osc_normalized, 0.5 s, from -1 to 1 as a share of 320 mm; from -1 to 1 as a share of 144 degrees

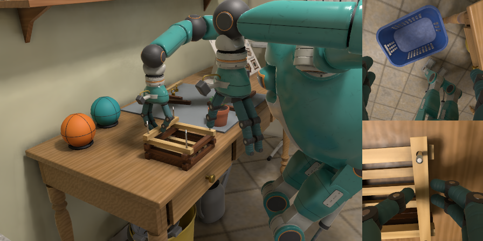R 522 90 89, 2 -1 -100, 87 -50 2, 22, tips 0 -20 145, 12 18 147, -12 19 147. L 310 424 219, 0 0 -100, 56 -83 0, 126, tips 0 75 145, 12 -74 147, -12 -74 147. Base. Camera 359 1049 514, 8 -92 -39, -100 -7 -5

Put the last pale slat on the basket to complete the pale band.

[0.001, -0.005, 0.029, 0.000, 0.000, 0.000, 0.54, 0.000, -0.003, 0.000, 0.000, 0.004, 0.000, 0.000, 0.004, 0.000, 0.000, 0.000, 0.000, 0.000, 0.000, 0.000, -1.00, 0.000, 0.000, 0.000, 0.000, 0.000, 0.000, 0.000, 0.000, 0.000, 0.000, 0.000, 0.000]
